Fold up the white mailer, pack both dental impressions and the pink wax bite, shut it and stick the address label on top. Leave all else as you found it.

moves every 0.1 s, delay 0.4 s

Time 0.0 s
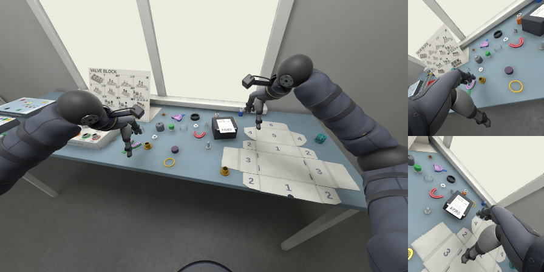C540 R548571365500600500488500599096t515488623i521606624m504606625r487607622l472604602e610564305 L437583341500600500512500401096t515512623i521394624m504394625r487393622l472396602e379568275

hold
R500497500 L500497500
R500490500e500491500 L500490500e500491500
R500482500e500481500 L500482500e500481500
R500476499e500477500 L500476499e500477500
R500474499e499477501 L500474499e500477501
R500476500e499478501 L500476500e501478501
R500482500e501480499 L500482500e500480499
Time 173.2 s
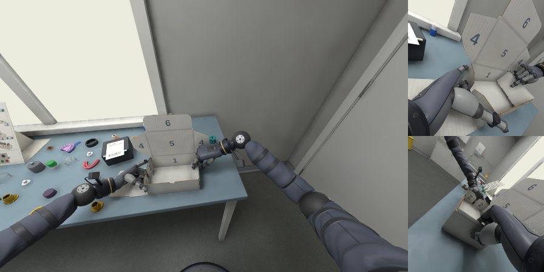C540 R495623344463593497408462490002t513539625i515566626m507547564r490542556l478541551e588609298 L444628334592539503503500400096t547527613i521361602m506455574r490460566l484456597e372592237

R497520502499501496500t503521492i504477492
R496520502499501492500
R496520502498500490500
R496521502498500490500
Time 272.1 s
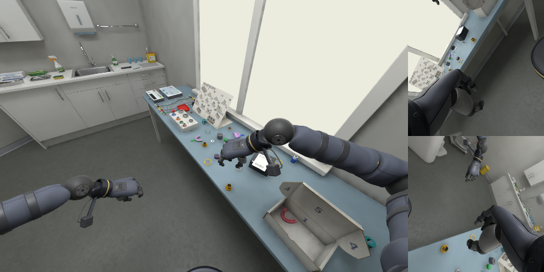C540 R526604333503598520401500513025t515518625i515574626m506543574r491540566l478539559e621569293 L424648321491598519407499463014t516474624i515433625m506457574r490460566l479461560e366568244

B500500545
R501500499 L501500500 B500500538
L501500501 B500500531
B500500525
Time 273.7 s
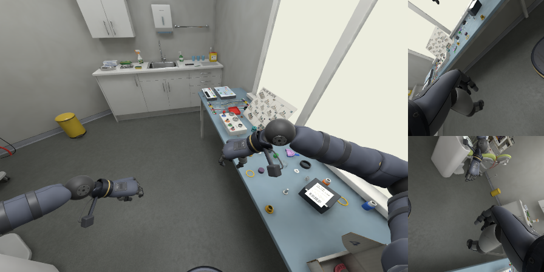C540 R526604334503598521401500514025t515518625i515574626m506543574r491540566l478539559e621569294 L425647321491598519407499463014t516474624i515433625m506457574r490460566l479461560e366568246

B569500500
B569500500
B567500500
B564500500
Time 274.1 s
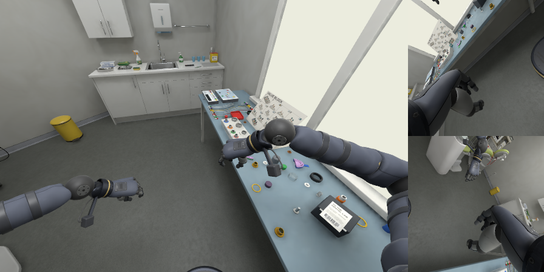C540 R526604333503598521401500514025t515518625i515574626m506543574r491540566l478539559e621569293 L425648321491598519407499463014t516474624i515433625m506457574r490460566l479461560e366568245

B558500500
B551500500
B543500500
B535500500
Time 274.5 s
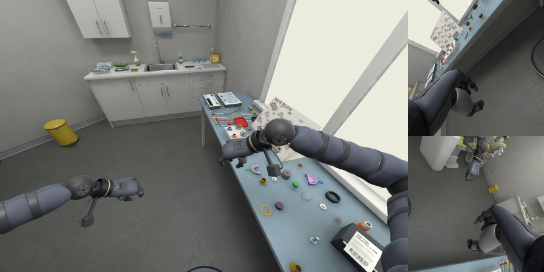C540 R526604333503598520401500514025t515518625i515574626m506543574r491540566l478539559e621569292 L425648321491598519407499463014t516474624i515433625m506457574r490460566l479461560e366568244

B525500500
B514500500
B505500498
B500500491
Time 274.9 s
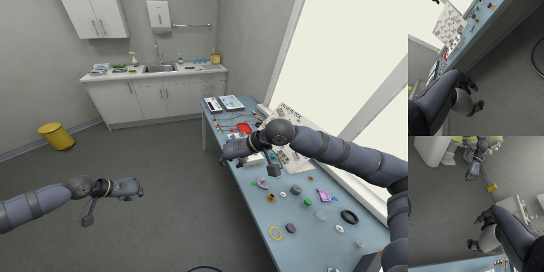C540 R526604333503598520401500514025t515518625i515574626m506543574r491540566l478539559e621569294 L425648321491598519407499463014t516474624i515433625m506457574r490460566l479461560e366568246

B499500478
L501499500 B500500464
R502501501 L502500502 B501500452
R503501502 B500500442
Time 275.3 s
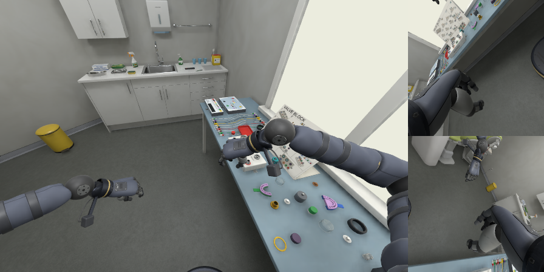C540 R526604333503598520401500514025t515518625i515574626m506543574r491540566l478539559e621569292 L425648321491598519407499463014t516474624i515433625m506457574r490460566l479461560e366568244

L502500501 B500500434
B500500428
B500500424
B500500422
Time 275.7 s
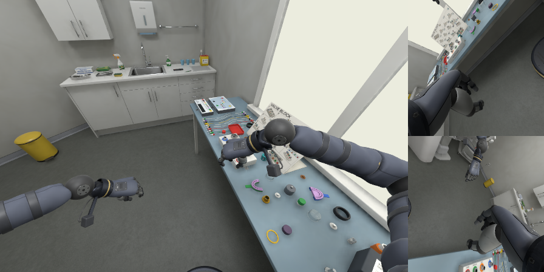C540 R526604333503598521401500514025t515518625i515574626m506543574r491540566l478539559e621569293 L425648321492598519407499463014t516474624i515433625m506457574r490460566l479461560e366568245

B500500422
B500500425
B500500430
B500500438
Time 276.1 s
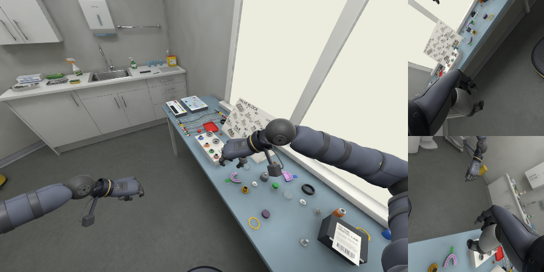C540 R527604333503598520401500514025t515518625i515574626m506543574r491540566l478539559e623569289 L425648321491598519407499463014t516474624i515433625m506457574r490460566l479461560e367568249

B500500447
B500500458
B500500470
L498500499 B500500484
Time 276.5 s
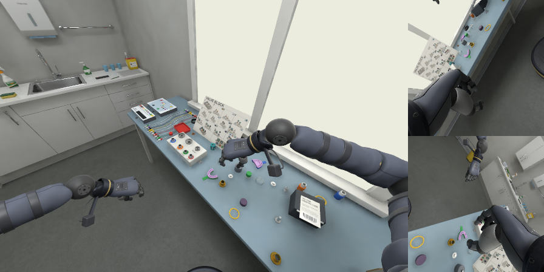C540 R526604333503598520401500514025t515518625i515574626m506543574r491540566l478539559e621569292 L425648321491598519407499463014t516474624i515433625m506457574r490460566l479461560e366568245

R498500500
hold
hold
hold
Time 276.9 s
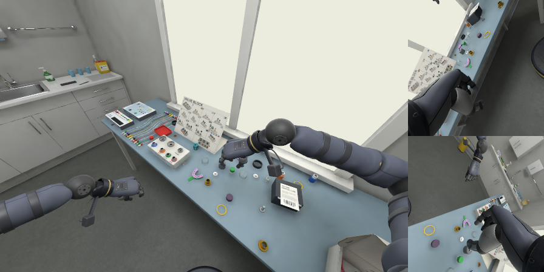C540 R526604333503598520401500514025t515518625i515574626m506543574r491540566l478539559e621569292 L425648321491598519407499463014t516474624i515433625m506457574r490460566l479461560e366568245

hold
hold
hold
hold
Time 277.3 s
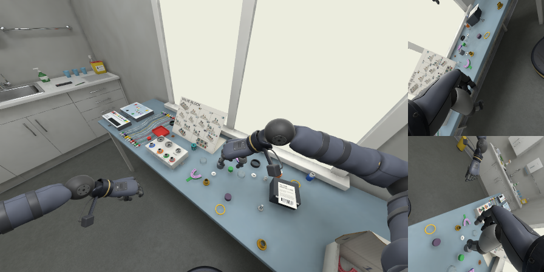C540 R526604333503598520401500514025t515518625i515574626m506543574r491540566l478539559e621569293 L425648321491598519407499463014t516474624i515433625m506457574r490460566l479461560e366568245

R507510516501507499500t500494500i500507500 L515500510500493500500t499503500i500497500
R515521533502514498500t500485500i500515500 L531500521500485500500
R519527542503517498500t500481500i500519500 L540499527500482499500
R520527542503517498500 L539499528500481499500
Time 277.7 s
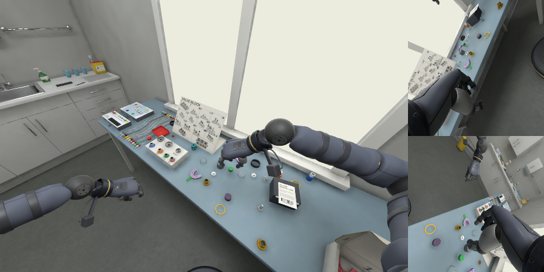C540 R526604333503598520401500514025t515518625i515574626m506543574r491540566l478539559e621569293 L425648321491598519407499463014t516474624i515433625m506457574r490460566l479461560e366568245

R519526541504516498500 L538499526500481499500
R518525539504516498500 L537499525500481499500
R517525539504517497500 L536500525500481499500
R518526541503517497500 L537500526500481500500
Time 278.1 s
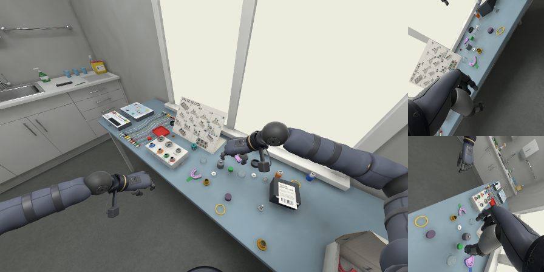C540 R532613347510597522406502533050t515503625i515591626m506543574r491540566l478539559e620572293 L437648330488598517416499445018t515476624i515431625m506457574r490460566l479461560e369573253

R519526542503517498500 L538500526500481500500
R519526541504517498500 L538499526500482499500
R518526540504517498500e483511512 L537499526500482499500e541516532
R517526540504517497500 L537499525500482500500e544513531
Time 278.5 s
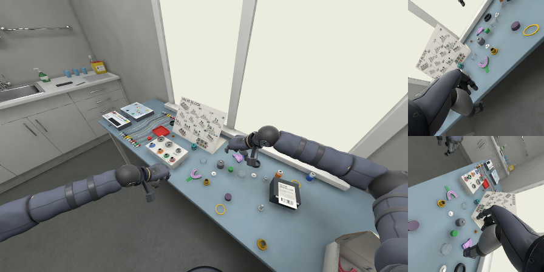C540 R541625366520595523418503557056t515498625i515595626m506543574r491540566l478539559e616578296 L454648342485598512437500422018t515476624i515431625m506457574r490460566l479461560e382586271

R517525541504516497500 L537499525501482500500e547512529
R517526541504516498500 L537500525501482500500e549510525
R517527539504516498500 L535502525500482499500e550508522
R515529535503514498500 L531507522500484499500e548507517
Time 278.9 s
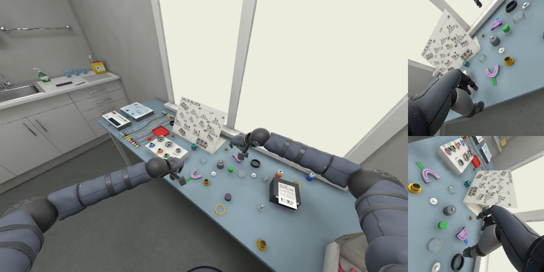C540 R548635381527594521432503574056t515498625i515595626m506543574r491540566l478539559e611582299 L468647352484598507457500410018t515476624i515431625m506457574r490460566l479461560e395592281

R510537523502509498500 L520523514500490500500e535510507
R504540511502505499500 L510534506501496500500e522512499
R500528502 L502527501501499500500
R499510500
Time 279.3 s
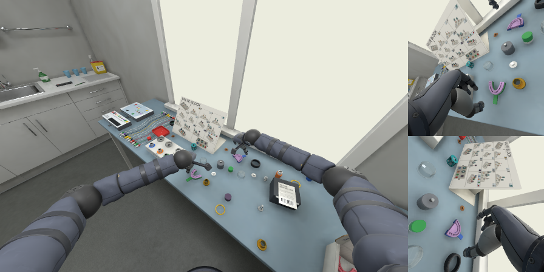C540 R555646398534592518451501587056t515498625i515595626m506543574r491540566l478539559e600587305 L483648363483599503483500402018t515476624i515431625m506457574r490460566l479461560e415596293

hold
L500500499500500500500
R499502500 L500503500
R497516501500501500500 L501517500
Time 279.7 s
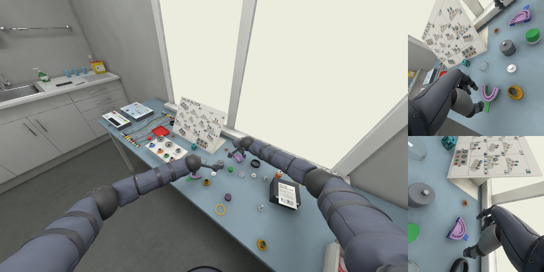C540 R557659403537591517457500590056t515498625i515595626m506543574r491540566l478539559e591593307 L487659366483599502489500401018t515476624i515431625m506457574r490460566l479461560e426601294

R496530501500502500500 L502531499
R496531501500502500500 L501532498
R498524501 L500524499
R499519500 L500518500
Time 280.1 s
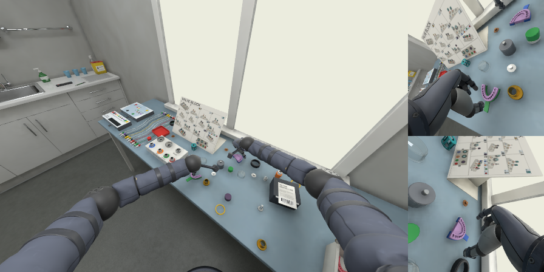C540 R557662403537591518458500591056t515498625i515595626m506543574r491540566l478539559e589594307 L487661366483599502489500401018t515476624i515431625m506457574r490460566l479461560e427602294

R500515499 L500515499
R500509500 L500509499
L500503500
hold
